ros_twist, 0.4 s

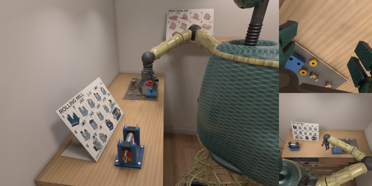R 586 -123 136, 0 1 -100, 62 78 1, 93. Base. Camera 43 771 624, 51 -74 -44, -83 -56 -1

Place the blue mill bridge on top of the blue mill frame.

twist: {linear: {x: 0.096, y: -0.250, z: -0.042}, angular: {x: 0.01, y: 0.01, z: -0.74}}
gripper: {position: 0.093}
cmd_vel: {linear: {x: 0.000, y: 0.000}, angular: {z: 0.000}}
